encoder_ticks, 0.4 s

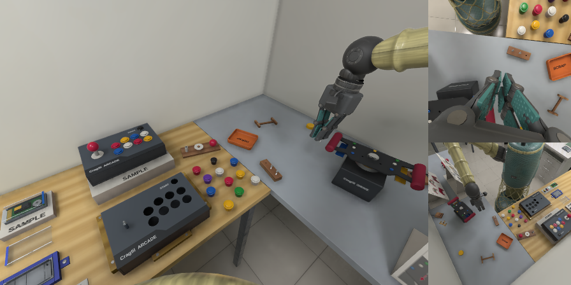R joints 140 31 42 105 136 67 90, 693 -127 207, -8 9 -99, 71 70 1, 7. Torso joints 518. Base. Camera 130 29 575, 71 26 -65, 34 -94 0
3639,2396,2525,3243,3598,2808,3077,7,518,0,0,2048

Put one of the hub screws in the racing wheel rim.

3653,2485,2503,3226,3557,2881,2925,0,518,0,0,2048
